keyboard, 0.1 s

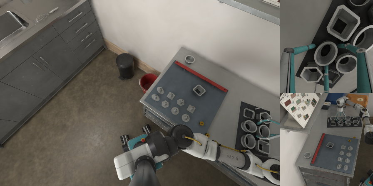R 851 887 50, -4 100 2, -92 -5 39, 91, tips 0 -52 199, 45 26 200, -45 26 200. Base. Camera 913, -1 93 36, 100 1 0

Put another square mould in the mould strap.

> r12
